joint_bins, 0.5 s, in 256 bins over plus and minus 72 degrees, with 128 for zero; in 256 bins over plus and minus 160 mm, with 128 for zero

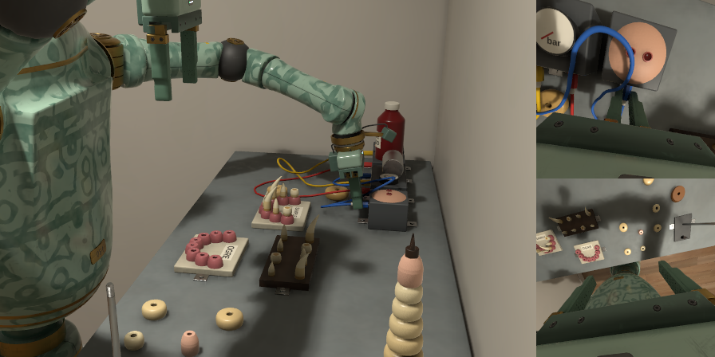R joints 134 28 -83 110 -95 125 -136, 334 -84 377, 0 0 -100, 0 -100 0, 110. L joints 93 50 -100 80 106 -79 54, 581 345 46, 19 -1 -98, -1 -100 0, 13. Torso joints 315. Base. Camera 598 -896 542, -16 93 -34, 99 17 0

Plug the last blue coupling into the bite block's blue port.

128 128 128 128 128 128 128 255 128 129 128 130 128 128 129 0 128 128 128 128
